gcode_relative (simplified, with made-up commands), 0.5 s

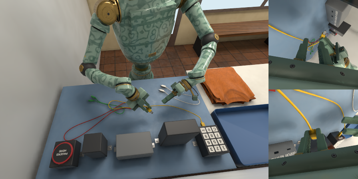R 464 -206 88, 39 46 -80, -25 89 39, 16. L 470 -101 100, 2 -84 -54, 25 -52 82, 26. Base. Camera 732 -401 709, -54 24 -80, 43 90 -2

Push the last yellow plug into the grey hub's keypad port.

T1 G91 G1 X11.5 Y-61.8 Z-4.4 A-10.8 B-2.6 C-17.2 S0.0
T2 G91 G1 X-49.4 Y39.2 Z-10.6 A18.8 B5.4 C6.8 S25.9
